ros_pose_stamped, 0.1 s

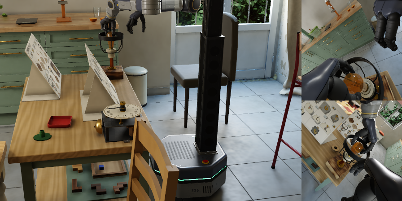R 341 -39 1061, 0 0 -100, 94 35 0, 64, tips 15 7 125, 24 86 125, 6 86 125, -10 40 66, -22 39 59. L 504 41 1050, 0 0 -100, -33 94 0, 46, tips 16 -16 124, 24 -78 125, 6 -77 125, -10 -41 56, -22 -41 52. Base. Camera 577 2427 1576, -12 -92 -36, -99 13 1
right_pose: {position: {x: 0.3410, y: -0.0386, z: 1.0612}, orientation: {x: -0.571, y: -0.821, z: 0.000, w: 0.002}}
right_gripper: {position: 0.0644}
right_thumb: {thumb_x: 0.0150, thumb_y: 0.0070, thumb_z: 0.1245}
right_index: {index_x: 0.0235, index_y: 0.0864, index_z: 0.1252}
right_middle: {middle_x: 0.0059, middle_y: 0.0864, middle_z: 0.1252}
right_ring: {ring_x: -0.0101, ring_y: 0.0402, ring_z: 0.0659}
right_little: {little_x: -0.0218, little_y: 0.0388, little_z: 0.0595}
left_pose: {position: {x: 0.5035, y: 0.0408, z: 1.0503}, orientation: {x: -0.168, y: 0.986, z: 0.002, w: 0.000}}
left_gripper: {position: 0.0464}
left_thumb: {thumb_x: 0.0158, thumb_y: -0.0165, thumb_z: 0.1241}
left_index: {index_x: 0.0236, index_y: -0.0782, index_z: 0.1251}
left_middle: {middle_x: 0.0059, middle_y: -0.0775, middle_z: 0.1249}
left_ring: {ring_x: -0.0096, ring_y: -0.0414, ring_z: 0.0563}
left_little: {little_x: -0.0217, little_y: -0.0413, little_z: 0.0516}
base: {forward: 0.0000, left: 0.0000, turn_left: 0.000}

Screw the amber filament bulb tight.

right_pose: {position: {x: 0.3413, y: -0.0383, z: 1.0612}, orientation: {x: -0.571, y: -0.821, z: 0.000, w: 0.002}}
right_gripper: {position: 0.0643}
right_thumb: {thumb_x: 0.0145, thumb_y: 0.0072, thumb_z: 0.1246}
right_index: {index_x: 0.0235, index_y: 0.0863, index_z: 0.1252}
right_middle: {middle_x: 0.0060, middle_y: 0.0858, middle_z: 0.1251}
right_ring: {ring_x: -0.0102, ring_y: 0.0402, ring_z: 0.0657}
right_little: {little_x: -0.0213, little_y: 0.0393, little_z: 0.0592}
left_pose: {position: {x: 0.5036, y: 0.0411, z: 1.0480}, orientation: {x: 0.032, y: 0.999, z: 0.002, w: 0.000}}
left_gripper: {position: 0.0314}
left_thumb: {thumb_x: 0.0149, thumb_y: -0.0350, thumb_z: 0.1204}
left_index: {index_x: 0.0226, index_y: -0.0685, index_z: 0.1235}
left_middle: {middle_x: 0.0060, middle_y: -0.0680, middle_z: 0.1228}
left_ring: {ring_x: -0.0106, ring_y: -0.0432, ring_z: 0.0556}
left_little: {little_x: -0.0215, little_y: -0.0417, little_z: 0.0512}
